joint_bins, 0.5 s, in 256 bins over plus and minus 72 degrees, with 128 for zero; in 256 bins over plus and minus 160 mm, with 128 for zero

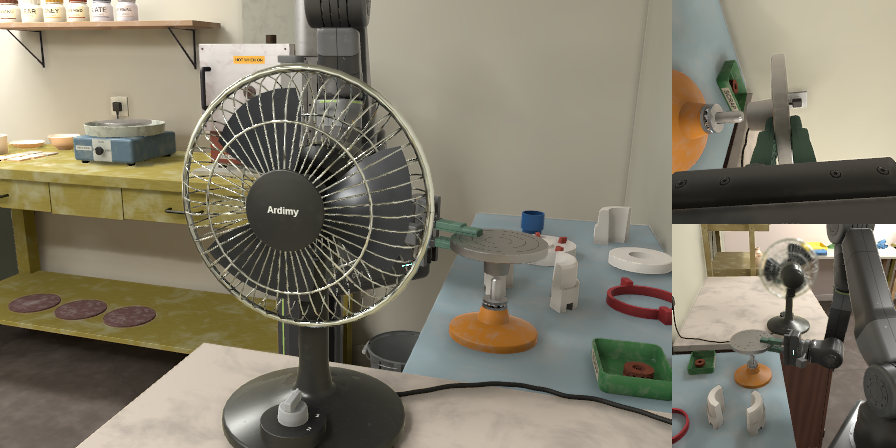R joints 40 53 119 120 86 -83, 491 -65 150, 94 34 0, 0 0 100, 14. Torso joints 483. Camera 1213 -756 424, -83 50 -25, 52 86 1

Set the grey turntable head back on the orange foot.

127 134 127 129 131 124 0 128
